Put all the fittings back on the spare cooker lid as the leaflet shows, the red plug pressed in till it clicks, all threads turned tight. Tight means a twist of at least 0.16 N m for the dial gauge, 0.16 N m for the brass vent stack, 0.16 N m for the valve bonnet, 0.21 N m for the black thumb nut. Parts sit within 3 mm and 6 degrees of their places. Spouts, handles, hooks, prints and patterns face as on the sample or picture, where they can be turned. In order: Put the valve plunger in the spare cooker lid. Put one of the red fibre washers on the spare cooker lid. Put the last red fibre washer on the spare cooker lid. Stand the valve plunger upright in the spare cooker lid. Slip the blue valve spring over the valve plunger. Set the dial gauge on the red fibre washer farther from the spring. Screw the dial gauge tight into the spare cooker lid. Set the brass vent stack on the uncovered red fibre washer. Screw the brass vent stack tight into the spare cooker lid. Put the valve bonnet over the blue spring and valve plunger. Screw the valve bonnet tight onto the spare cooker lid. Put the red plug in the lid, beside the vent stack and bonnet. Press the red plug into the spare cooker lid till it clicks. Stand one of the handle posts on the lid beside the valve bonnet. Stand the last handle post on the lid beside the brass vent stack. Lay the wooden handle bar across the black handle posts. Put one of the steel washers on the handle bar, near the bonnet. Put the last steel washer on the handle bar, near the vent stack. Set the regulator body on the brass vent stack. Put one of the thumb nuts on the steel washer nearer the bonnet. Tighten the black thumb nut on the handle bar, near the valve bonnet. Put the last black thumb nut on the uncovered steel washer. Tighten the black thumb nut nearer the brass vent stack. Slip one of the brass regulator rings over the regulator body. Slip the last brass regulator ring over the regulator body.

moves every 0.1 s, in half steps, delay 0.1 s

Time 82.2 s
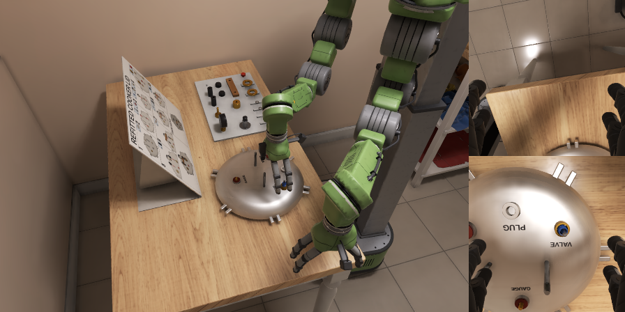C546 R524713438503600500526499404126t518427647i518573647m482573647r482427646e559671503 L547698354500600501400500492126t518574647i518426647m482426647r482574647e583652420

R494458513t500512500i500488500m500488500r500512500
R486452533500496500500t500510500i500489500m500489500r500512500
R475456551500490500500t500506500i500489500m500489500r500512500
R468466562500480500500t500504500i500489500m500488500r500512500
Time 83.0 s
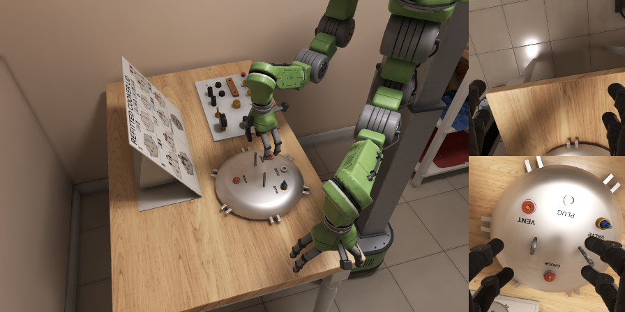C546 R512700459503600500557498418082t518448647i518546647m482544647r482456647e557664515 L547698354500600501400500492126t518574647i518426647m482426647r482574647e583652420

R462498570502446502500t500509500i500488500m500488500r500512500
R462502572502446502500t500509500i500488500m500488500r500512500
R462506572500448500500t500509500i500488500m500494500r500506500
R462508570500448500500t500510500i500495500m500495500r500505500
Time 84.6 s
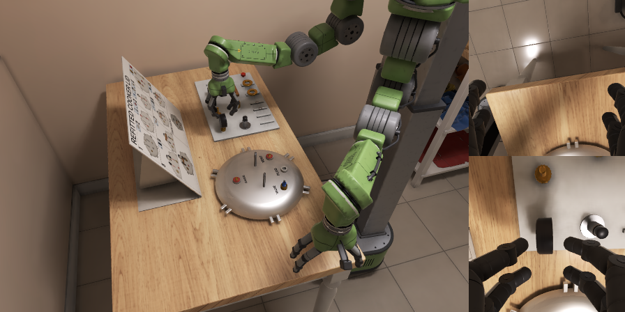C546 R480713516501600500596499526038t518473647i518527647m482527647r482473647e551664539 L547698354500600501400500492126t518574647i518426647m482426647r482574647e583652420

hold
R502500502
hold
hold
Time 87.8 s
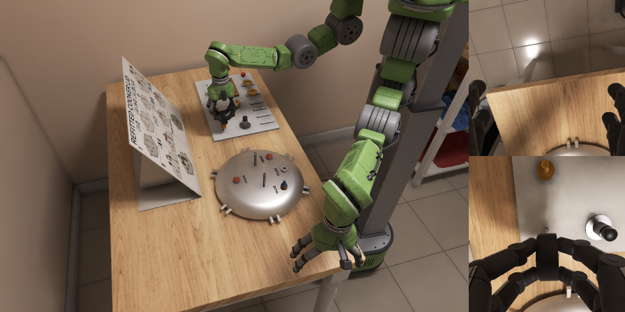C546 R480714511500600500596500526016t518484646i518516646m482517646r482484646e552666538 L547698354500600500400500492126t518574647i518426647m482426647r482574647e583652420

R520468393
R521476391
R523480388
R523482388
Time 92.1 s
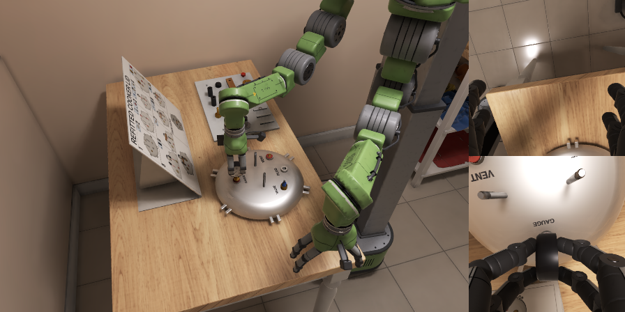C546 R493711442500600500488500401016t518484646i518516646m482516646r482484646e543658500 L547698354500600501400500492126t518574647i518426647m482426647r482574647e583652420

R500500502498614500500
R500500502500614500500
R500500502500606500500
R500500502500566500500
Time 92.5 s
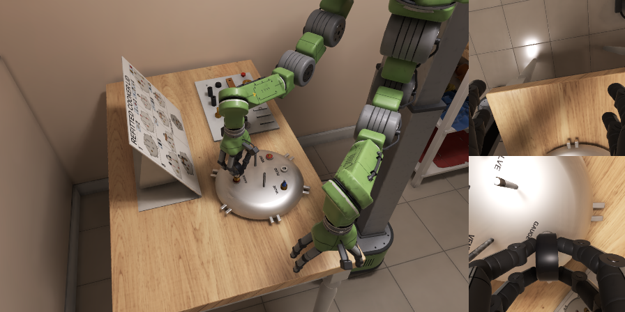C546 R493711442500600500417500444016t518484646i518516646m482516646r482484646e542659500 L547698354500600501400500492126t518574647i518426647m482426647r482574647e583652420

hold
R500498502500504500500
hold
hold
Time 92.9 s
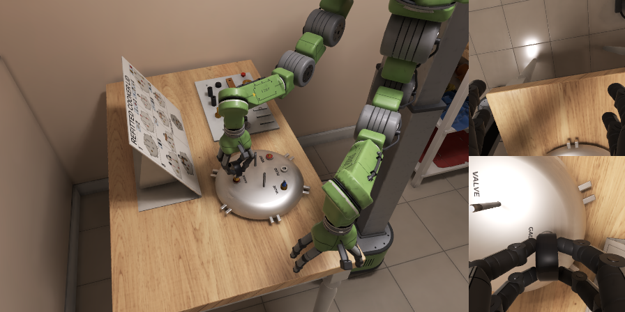C546 R493711442501600500408501461016t518484646i518516646m482516646r482484646e542659500 L547698354500600501400500492126t518574647i518426647m482426647r482574647e583652420

Rt500513495i500481492m500482492r500518492
R500496502t500504499i500493498m500493498r500506498
R500494502t500499500i500501500m500501500r500499500
R502490502500498502500t500499500i500501500r500499500
R502478502500490502500t500499500i500502500m500502500r500499500
R502466502498474500500t500498500i500502500m500502500r500499500
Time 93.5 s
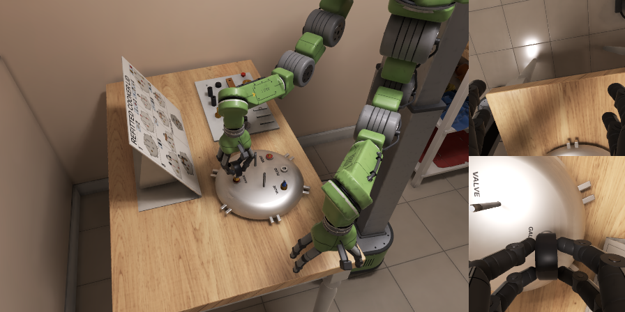C546 R493710442500600501408500460021t518482647i518518646m482518646r482482647e542658500 L547698354500600501400500492126t518574647i518426647m482426647r482574647e583652420

R503472504500440500500t500496499i500504499m500504500r500496499
R501484504500406500500t500496500i500504500m500504500r500496500
R500494502500390500500t500497500
R502498502500386500500m500502500
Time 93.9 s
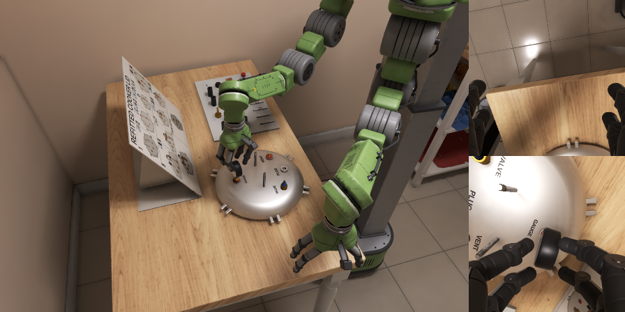C546 R492705442500600500441500419028t518478646i518522646m482522646r482478646e542656500 L547698354500600501400500492126t518574647i518426647m482426647r482574647e583652420

R503500504500386500500t500499500
R503498504500386500500i500501500
R503498504502386500500
R502498502500386500500
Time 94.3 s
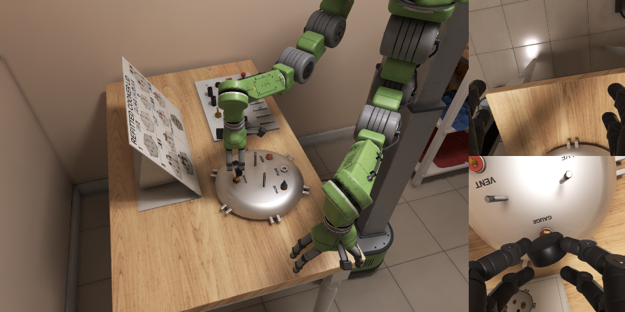C546 R492705442500600500523500403030t518477647i518523646m482523646r482477647e542655500 L547698354500600501400500492126t518574647i518426647m482426647r482574647e583652420

R502498502500386500500
R501498504500386500500
R501498504500386500500
R503500504500388500500
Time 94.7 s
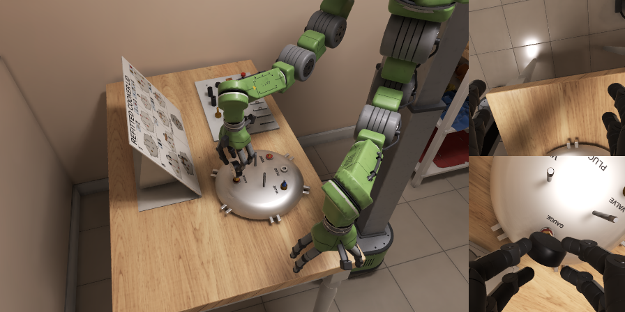C546 R492705442500600500589500454031t518477647i518523646m482523646r482477647e542652500 L547698354500600501400500492126t518574647i518426647m482426647r482574647e583652420

R502498502500386500500
R502500502500394500500
R502518502498428500500e502490502 Le498502498
R503534504498474500500e502504500
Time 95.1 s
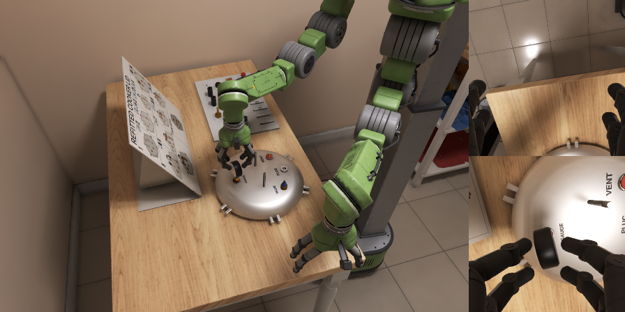C546 R492706442500600500595500531031t518477647i518523646m482523646r482477647e543650501 L547698354500600501400500492126t518574647i518426647m482426647r482574647e583652420

R501526504500536500500
R501512504500586502500
R500500502500608502500
R502500502500612500500
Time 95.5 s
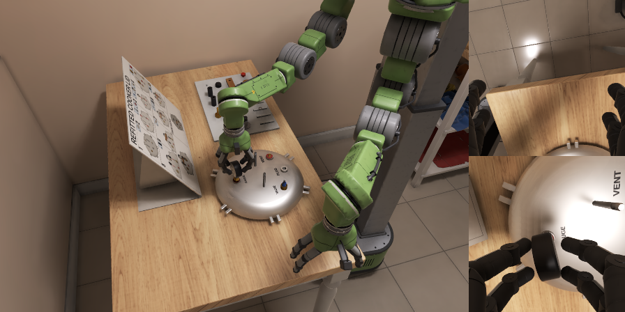C546 R492711442500600500600500496031t518477647i518523646m482524646r482477647e543653501 L547698354500600500400500492126t518574647i518426647m482426647r482574647e583652420

R502500502500612500500m500499500
R502500502500612500500
R502498502498612500500
R503498504498612500500
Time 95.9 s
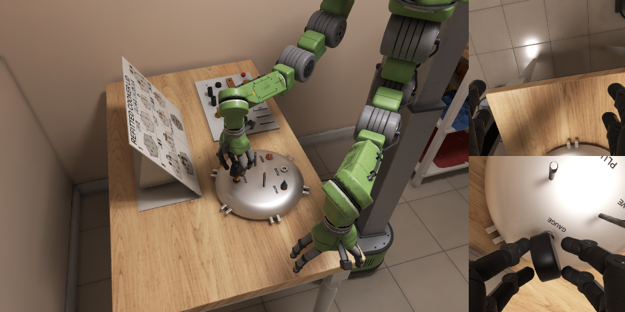C546 R493711442500600500563500423032t518476647i518523646m482524646r482477647e543655501 L547698354500600501400500492126t518574647i518426647m482426647r482574647e583652420

R503498504500612500500
R502498502500612500500m500498500
R502498502500612500500t500502500
R502500502500612500500
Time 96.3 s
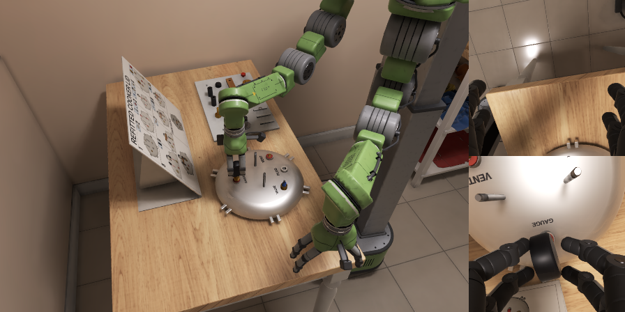C546 R493711442500600500484500401032t518475647i518523646m482524647r482477647e543657501 L547698354500600501400500492126t518574647i518426647m482426647r482574647e583652420

R500498502500612500500
R501498504500612500500
R503498504500612500500
R502498502500604502500m500499500
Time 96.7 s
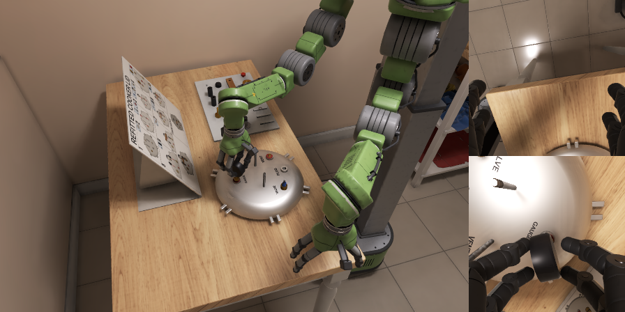C546 R492711442500600500422501437031t518476647i518523646m482523647r482477647e542658500 L547698354500600501400500492126t518574647i518426647m482426647r482574647e583652420

R502498502500564502500
R503500504498522500500t500502499
hold
R500498502500500500500
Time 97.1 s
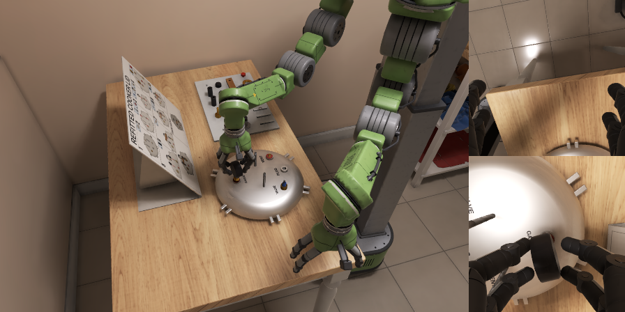C546 R493711442500600500402500482031t518477647i518523646m482524647r482477647e543659501 L547698354500600501400500492126t518574647i518426647m482426647r482574647e583652420

hold
hold
R503480504500490500500m500500499
R503462504500476500500m500501500
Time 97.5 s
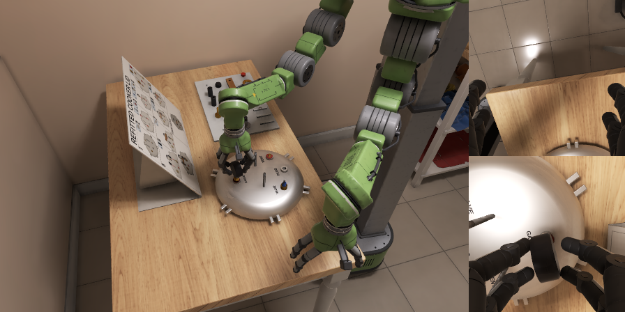C546 R493711442500600500402500481031t518477646i518523646m482523647r482477647e542658500 L547698354500600501400500492126t518574647i518426647m482426647r482574647e583652420

R500468502500442500500
R500484502500410500500t500499500
R502492502500396500500
R503496504500394500500
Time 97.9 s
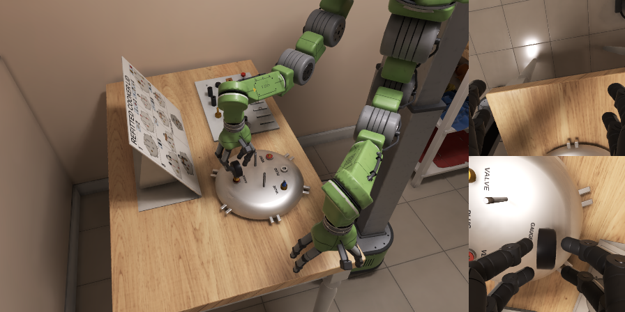C546 R492705442500600500423500436030t518477646i518523646m482524647r482477647e542656500 L547698354500600501400500492126t518574647i518426647m482426647r482574647e583652420

R503500504500392500500
R503500504500392500500
R502498502500394500500
R502498502500394500500
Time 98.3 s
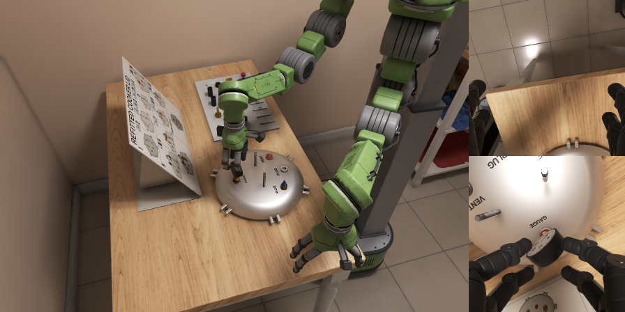C546 R493705442500600500493500400031t518477646i518523646m482524647r482477647e542655500 L547698354500600501400500492126t518574647i518426647m482426647r482574647e583652420

R502498502500394500500
R501498504500392500500
R501498504500392500500
R503498504500394500500
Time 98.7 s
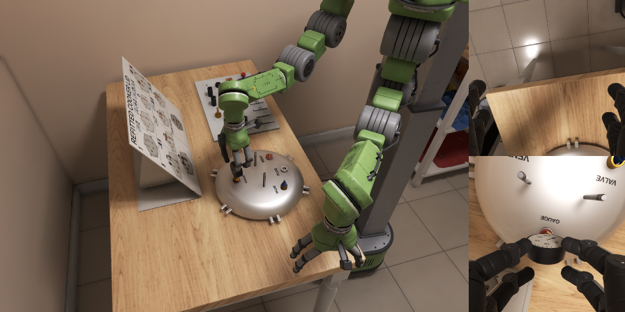C546 R492705442500600500567500426031t518477646i518523646m482524647r482477647e542653500 L547698354500600501400500492126t518574647i518426647m482426647r482574647e583652420

R502498502500394500500
R502498502500394500500
R502498502500394500500
R503502504500400500500
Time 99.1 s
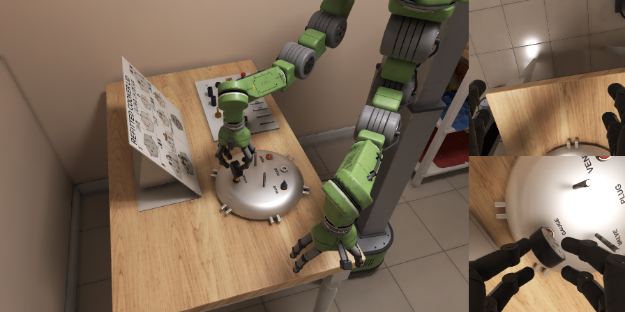C546 R493705442500600500600500497031t518477646i518523646m482524647r482477647e543651500 L547698354500600501400500492126t518574647i518426647m482426647r482574647e583652420

R503518504500432500500
R501532504500476500500e500498502 Le498502498
R500526502498536500500e500504498
R502512502498586502500e500512500 Le500498498
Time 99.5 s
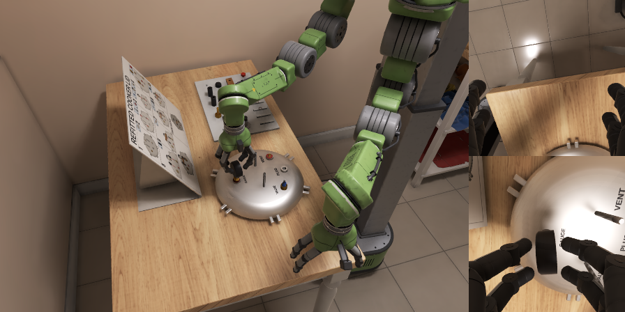C546 R492710442500600501595499533031t518477646i518523646m482524647r482477647e543651501 L547698354500600500400500492126t518574647i518426647m482426647r482574647e583653420

R503504504500608502500e500510500
R503498504500612500500m500499500
R502498502500612500500
R500498502500612500500t500501501
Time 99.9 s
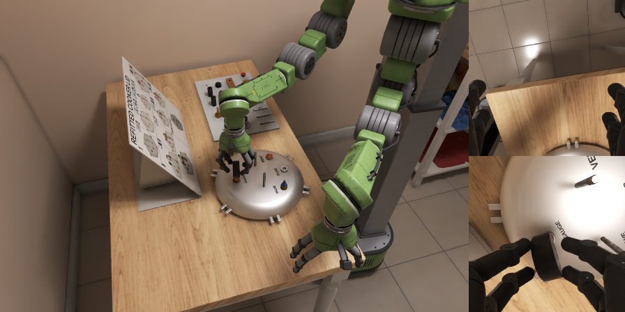C546 R493711442500600500589500455032t518476646i518523646m482525647r482477647e543653501 L547698354500600501400500493126t518574647i518426647m482426647r482574647e583652420

R502498502500612500500
R502498502498612500500m500498499
R503500504498610500500
R503500504500612500500t500502499m500499500
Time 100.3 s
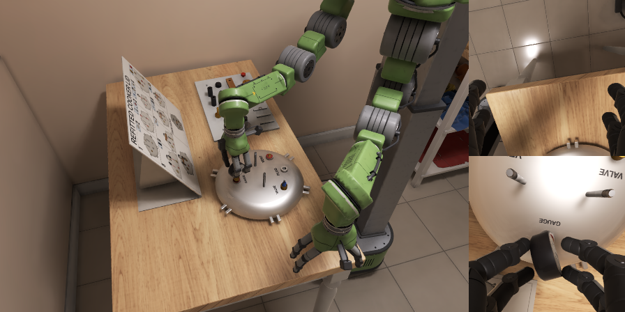C546 R492711442500600500526500403032t518475647i518523646m482524647r482477647e543656501 L547698354500600501400500493126t518574647i518426647m482426647r482574647e583652420

R500498502500612500500
R502498502500610500500m500499500
R502498502500610500500
R502498502500612500500
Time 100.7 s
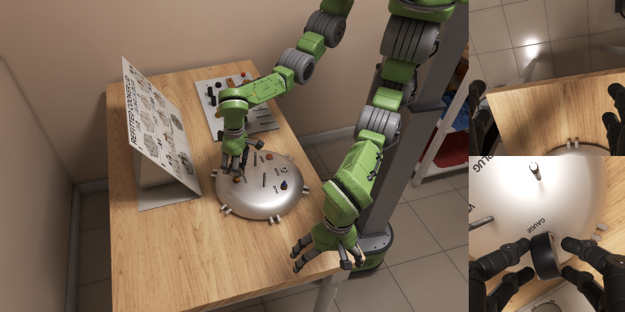C546 R493711442500600500446500416032t518476647i518523646m482524647r482477647e543657500 L547698354500600501400500492126t518574647i518426647m482426647r482574647e583652420

R501498504500612500500t500502499
R501496504500602502500
R502480502500556502500
R502464502498500500500
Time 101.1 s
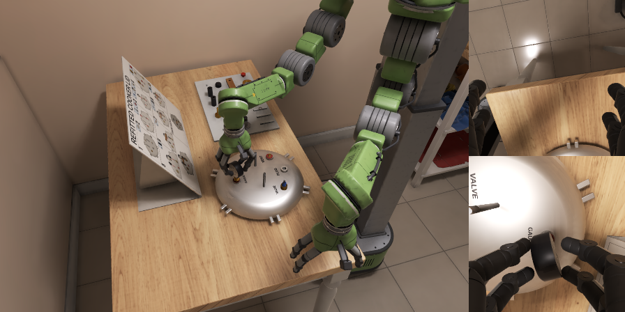C546 R493711442500600501403500477031t518476646i518523646m482524647r482477647e542658500 L547698354500600501400500492126t518574647i518426647m482426647r482574647e583652420

R502468502498446500500
R503484504500410500500
R503494504502396500500t500499500
R501496504500394500500
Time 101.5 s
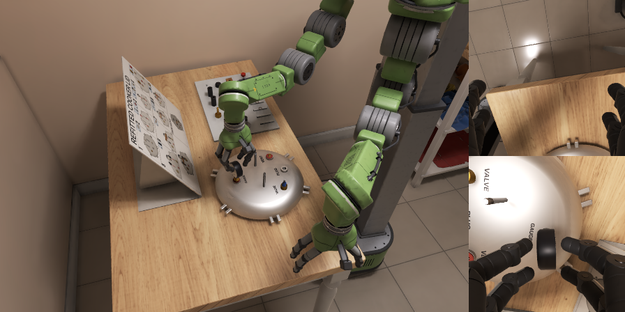C546 R493705442500600500423500436030t518478646i518523646m482523647r482477647e542656500 L547698354500600501400500492126t518574647i518426647m482426647r482574647e583652420

R500498502500392500500
R500498502500392500500
R502498502500394500500
R503498504500394500500
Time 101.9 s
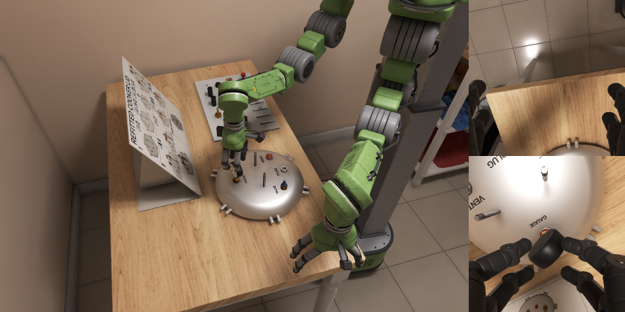C546 R492705442500600500493500400031t518477646i518523646m482523647r482477647e542654500 L547698354500600501400500492126t518574647i518426647m482426647r482574647e583652420

R503498504500394500500
R503500504500392500500
R502498502500392500500
R502498502500394500500
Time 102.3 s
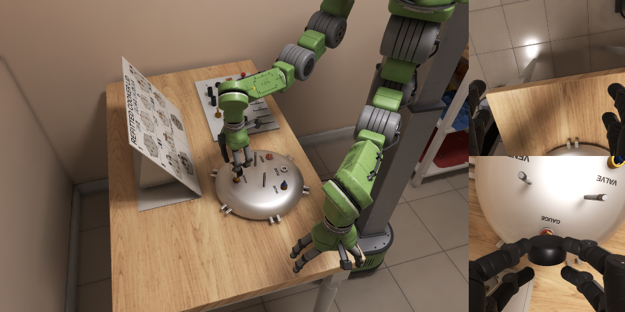C546 R493705442500600500567500426031t518476646i518523646m482523647r482477647e543652501 L547698354500600501400500492126t518574647i518426647m482426647r482574647e583652420

R502498502500394500500
R503498504500394500500
R503498504500394500500
R503502504500400500500
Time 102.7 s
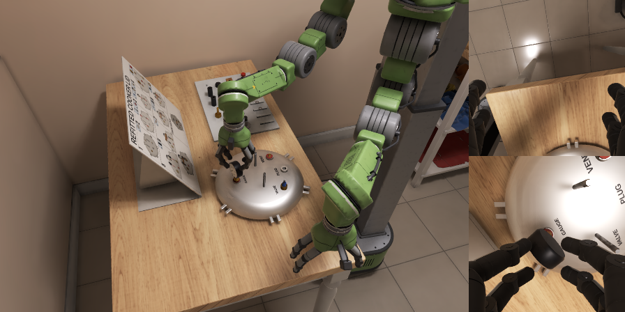C546 R493705442500600500600500497031t518476646i518523646m482523647r482477647e543650501 L547698354500600501400500492126t518574647i518426647m482426647r482574647e583652420

R500518502498432500500e500486500 Le498502498
R500532502498476500500
R501526504500536502500
R503512504500586502500
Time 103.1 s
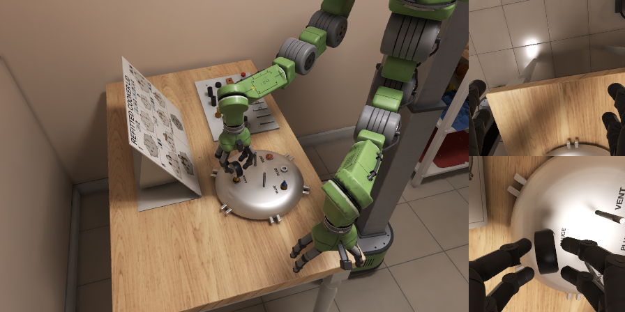C546 R492710442501600500595499533031t518476646i518523646m482523647r482477647e543649501 L547698354500600501400500492126t518574647i518426647m482426647r482574647e583652420

R502502502500608500500
R502500502500610500500t500500501
R500498502500612500500
R502500502500612500500
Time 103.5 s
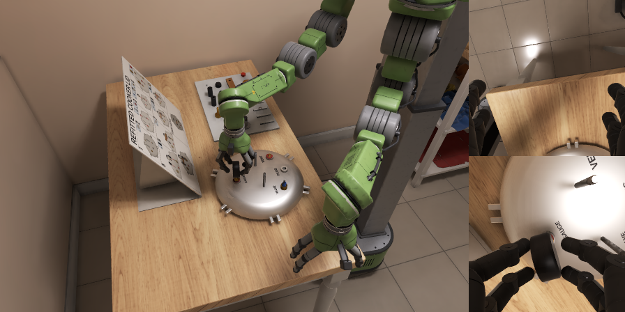C546 R493711442500600500590500456032t518476647i518523646m482524647r482477647e543652501 L547698354500600501400500492126t518574647i518426647m482426647r482574647e583652420

R502500502500612500500t500501500
R503498504498612500500t500502500
R503498504500612500500
R503500504500612500500t500502499m500498500
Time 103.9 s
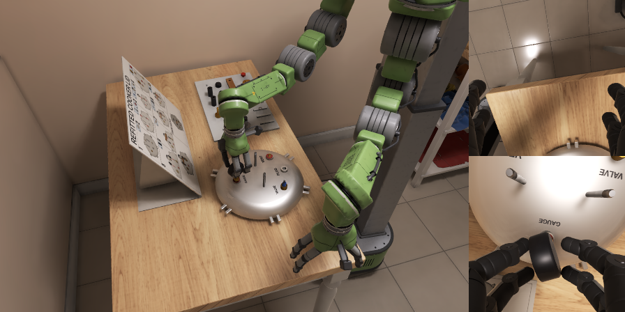C546 R493711442500600500526500403032t518476647i518523646m482524647r482477647e543655501 L547698354500600501400500492126t518574647i518426647m482426647r482574647e583652420

R502498502500610500500
R500498502500610500500
R500498502500612502500t501502499
R502498502500612502500
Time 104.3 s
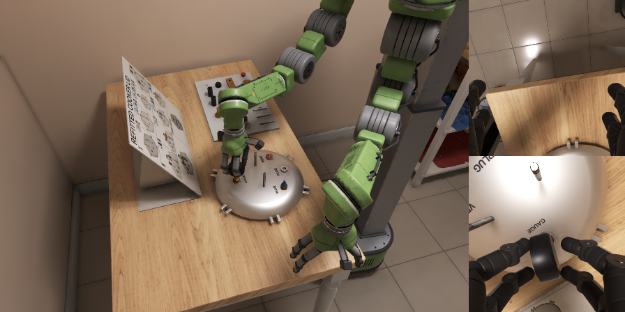C546 R492711442500600500446500416032t518476647i518523646m482524647r482477647e543657500 L547698354500600501400500492126t518574647i518426647m482426647r482574647e583652420

R502498502498612500500
R500498502498604500500
R501498504500566500500m500500499
Rm500501500
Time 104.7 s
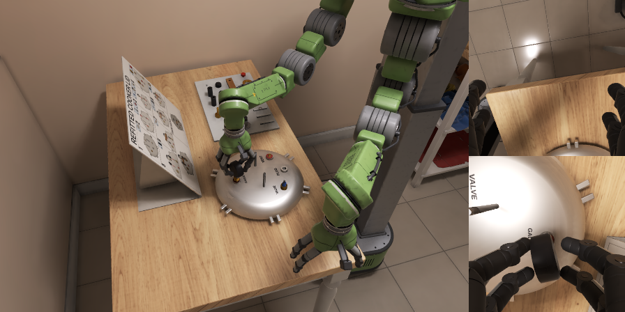C546 R492711442500600500402500478031t519477646i518523646m482523647r482477647e543658500 L547698354500600501400500492126t518574647i518426647m482426647r482574647e583652420

Rt499502500
hold
R502494502
R502480502500490500500t500501500
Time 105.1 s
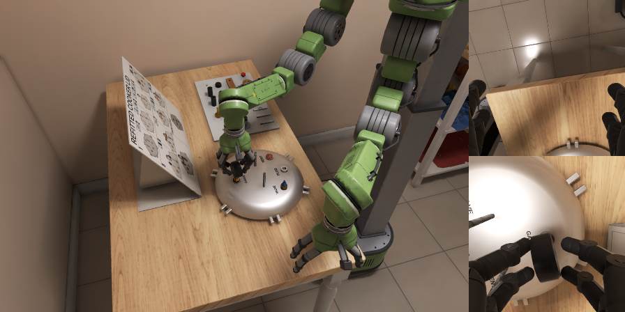C546 R493711442500600500402500482031t518477647i518523646m482524647r482477647e543658500 L547698354500600501400500492126t518574647i518426647m482426647r482574647e583652420

R503464504500476500500
R501470504500442500500
R501484504500410500500
R502494502500396500500t500499500
